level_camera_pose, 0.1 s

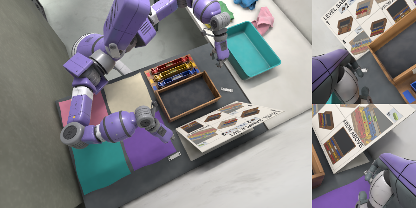R 70 835 117, -1 100 1, 84 1 -54, 16, tips 17 25 106, 17 68 107, 6 44 74, -10 40 66. L 368 801 526, 5 100 3, -41 0 91, 14, tips 17 -26 106, 17 -67 108, 6 -44 74, -10 -40 66. Base. Camera 933, 4 95 32, 100 -4 0
R517709279499600501584501446016t500500500i500500500m500500500r500500500 L592700381505600503459500591014t500500500i500500500m500500500r500500500 B500500500

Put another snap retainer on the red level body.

R521712270500600500574500433016i499501501m500500501r500500501 L592700381505600503459500591015i500499500m500500499
